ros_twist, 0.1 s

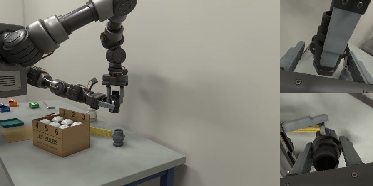R 444 -378 177, 0 0 -100, 30 -95 0, 49. L 444 -378 155, 29 -93 -20, -95 -30 0, 80. Camera -466 -1048 390, 85 50 -15, 51 -86 3

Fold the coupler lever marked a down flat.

right_twist: {linear: {x: 0.000, y: 0.000, z: 0.000}, angular: {x: 0.00, y: 0.00, z: 0.00}}
right_gripper: {position: 0.039}
left_twist: {linear: {x: 0.000, y: -0.002, z: -0.010}, angular: {x: 0.00, y: 0.00, z: 0.00}}
left_gripper: {position: 0.074}
